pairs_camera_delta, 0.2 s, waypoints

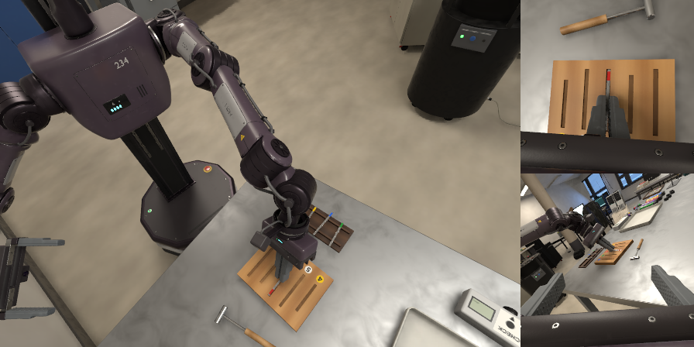R -392 192 499, 100 -1 0, 1 98 -21, 110. L 47 216 578, -8 88 47, -67 -39 63, 3. Camera 629, -11 -58 -81

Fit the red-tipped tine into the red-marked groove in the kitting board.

R: position x=+0 y=+0 z=+0 rotation rx=-0.1 ry=+0.0 rz=+0.0 | L: position x=-1 y=+0 z=-1 rotation rx=+0.6 ry=-0.2 rz=-0.3 grip=+10
